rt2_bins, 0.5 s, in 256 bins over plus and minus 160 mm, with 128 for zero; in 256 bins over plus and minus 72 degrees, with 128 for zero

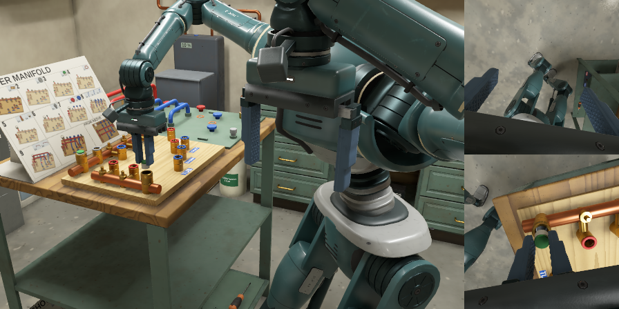R 395 -270 972, 0 1 -100, 75 -66 -1, 19. L 270 309 1186, 0 1 -100, 58 -82 0, 110. Base. Camera 474 747 1399, -26 -89 -39, -96 28 0

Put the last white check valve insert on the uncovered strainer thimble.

0 128 129 118 128 128 128 218 128 128 128 128 128 128 0 128 128 128
